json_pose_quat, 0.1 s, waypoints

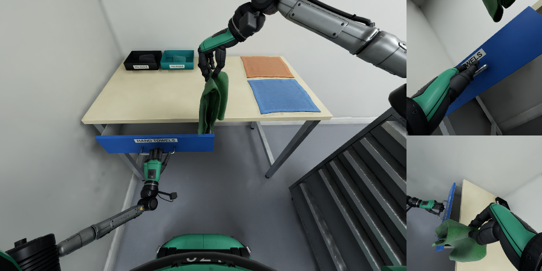R 570 -18 1054, 1 7 -100, 34 94 7, 3, tips 12 34 125, 21 50 126, 5 53 128, -12 47 122, -28 49 109. L 512 209 654, 86 0 -51, -51 2 -86, 0, tips 64 -96 79, 24 -85 107, 5 -84 111, -13 -82 107, -24 -37 54. Base. Head 0 44. Camera 135 0 1296, 63 0 -78, 0 -100 0
{"right": {"position": [0.570, -0.018, 1.054], "rotation": [0.001, 0.174, 0.984, 0.033], "gripper": 0.003, "thumb": [0.012, 0.034, 0.125], "index": [0.021, 0.050, 0.126], "middle": [0.005, 0.053, 0.128], "ring": [-0.012, 0.047, 0.122], "little": [-0.028, 0.049, 0.109]}, "left": {"position": [0.512, 0.209, 0.654], "rotation": [0.353, -0.611, 0.619, -0.345], "gripper": 0.000, "thumb": [0.064, -0.096, 0.079], "index": [0.024, -0.085, 0.107], "middle": [0.005, -0.084, 0.111], "ring": [-0.013, -0.082, 0.107], "little": [-0.024, -0.037, 0.054]}, "base": [0.000, 0.000, 0.000], "head": [0.002, 0.768]}

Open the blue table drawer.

{"right": {"position": [0.568, -0.018, 1.055], "rotation": [0.002, 0.170, 0.985, 0.030], "gripper": 0.000, "thumb": [0.021, 0.078, 0.102], "index": [0.018, 0.026, 0.113], "middle": [0.005, 0.036, 0.118]}, "left": {"position": [0.490, 0.208, 0.654], "rotation": [0.357, -0.610, 0.615, -0.350], "thumb": [0.065, -0.096, 0.080], "index": [0.023, -0.080, 0.105], "ring": [-0.013, -0.079, 0.106], "little": [-0.024, -0.038, 0.055]}, "base": [0.001, 0.000, 0.000], "head": [-0.015, 0.766]}
